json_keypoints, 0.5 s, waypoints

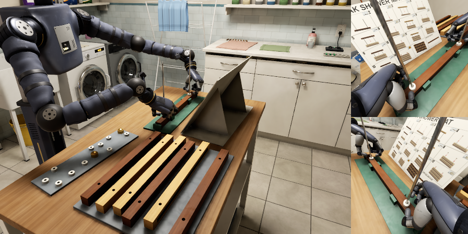R 565 -69 45, -9 38 -92, 98 22 0, 19, tips 17 23 106, 17 70 108, 6 44 74, -10 41 65, -22 40 58. L 651 209 45, -23 -31 -92, -80 61 0, 19, tips 17 -23 106, 17 -71 108, 6 -43 74, -10 -40 65, -22 -40 58. Base. Camera 780 -1036 550, -15 88 -46, 99 16 -1
{"right": {"points": [575.7, -114.4, 155.5, 546.4, -73.2, 45.0, 584.4, -64.6, 45.0], "thumb": [16.6, 23.1, 106.1], "index": [17.1, 70.5, 107.7], "middle": [6.2, 43.7, 73.7], "ring": [-9.8, 41.5, 64.5], "little": [-21.8, 40.1, 58.5]}, "left": {"points": [679.0, 245.9, 156.2, 635.7, 220.6, 45.4, 666.8, 197.0, 45.6], "thumb": [17.1, -23.0, 106.2], "index": [16.8, -70.8, 108.1], "middle": [6.3, -43.3, 74.1], "ring": [-10.0, -40.4, 65.3], "little": [-21.7, -39.9, 58.1]}, "base": [0.0, 0.0, 0.000]}

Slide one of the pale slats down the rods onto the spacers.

{"right": {"points": [583.9, -147.3, 193.6, 554.4, -106.0, 83.0, 592.6, -97.4, 83.0], "thumb": [17.0, 23.7, 106.0], "index": [17.1, 69.9, 107.7], "ring": [-9.8, 40.5, 65.4], "little": [-20.8, 39.0, 59.3]}, "left": {"points": [699.3, 272.7, 193.1, 655.8, 247.5, 82.4, 687.2, 223.7, 82.5], "index": [16.8, -70.9, 108.1], "middle": [6.3, -43.6, 73.5], "ring": [-10.0, -40.5, 65.8], "little": [-20.9, -38.9, 59.8]}}
